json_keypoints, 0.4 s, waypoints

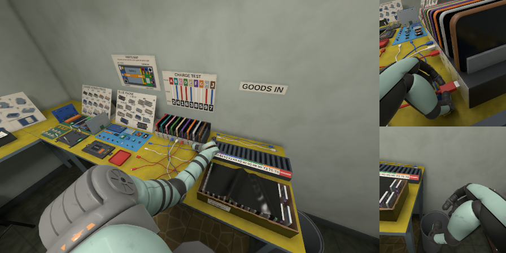R 377 -289 1015, 2 57 -82, 100 -4 0, 14, tips 14 21 91, 14 58 91, 6 37 62. L 539 450 821, 49 26 -83, 40 -92 -5, 5, tips 14 -26 91, 15 -50 92, 5 -38 53. Base. Head 44 35. Camera 84 59 1463, 56 57 -60, 69 -72 -4
{"right": {"points": [373.7, -358.4, 1112.7, 359.7, -288.8, 1014.5, 393.5, -290.0, 1014.6], "thumb": [14.2, 20.8, 90.7], "index": [14.1, 57.9, 91.4], "middle": [5.6, 36.6, 62.3]}, "left": {"points": [480.8, 419.2, 920.7, 544.3, 438.5, 819.9, 534.3, 461.5, 821.2], "thumb": [13.5, -26.2, 90.6], "index": [15.1, -50.2, 92.2], "middle": [5.2, -37.7, 52.9]}, "base": [0.0, 0.0, 0.000], "head": [0.761, 0.609]}

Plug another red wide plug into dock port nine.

{"right": {"points": [373.5, -358.5, 1112.5, 359.6, -289.0, 1014.2, 393.3, -290.2, 1014.4], "thumb": [14.2, 20.8, 90.8], "index": [14.2, 58.4, 91.6], "middle": [5.6, 36.6, 62.4]}, "left": {"points": [488.0, 416.5, 920.6, 549.8, 442.7, 820.6, 540.5, 460.4, 821.5], "thumb": [18.6, -52.1, 72.6], "index": [21.0, -26.1, 71.2], "middle": [5.2, -37.7, 53.0]}, "base": [0.1, 0.1, 0.000]}
